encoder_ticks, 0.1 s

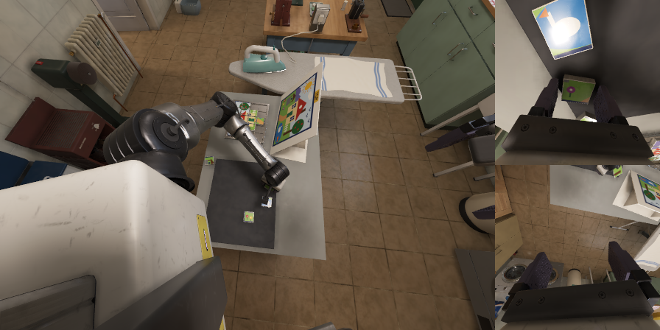R joints 118 8 -94 80 -63 95 -108, 499 43 588, 0 0 -100, 0 100 0, 94. L joints 29 47 -74 110 41 -75 104, 337 219 29, 0 0 -100, -65 76 0, 60. Torso joints 550. Base. Head 75 69. Camera 174 54 814, 9 35 -93, 97 -26 0
3385,2141,980,2959,1329,3126,821,94,2375,2580,1201,3294,2516,1195,3229,60,550,0,0,2048,2901,2829

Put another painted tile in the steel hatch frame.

3385,2141,980,2959,1329,3126,821,94,2372,2578,1201,3287,2513,1201,3227,60,550,0,0,2048,2901,2829
